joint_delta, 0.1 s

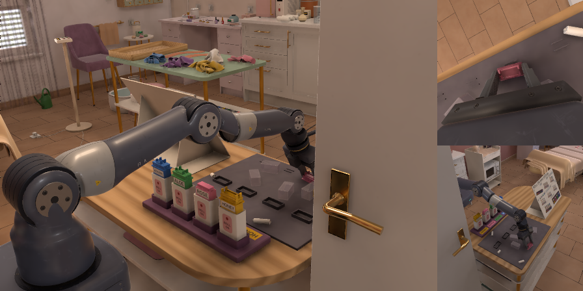R joints 8 88 11 -4 56 8, 835 -115 27, 41 -11 -91, -25 -97 0, 51. Torso joints 543. Base. Camera -258 -742 647, 68 63 -38, 66 -75 -5

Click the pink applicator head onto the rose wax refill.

R500480533499488501490 B500500500
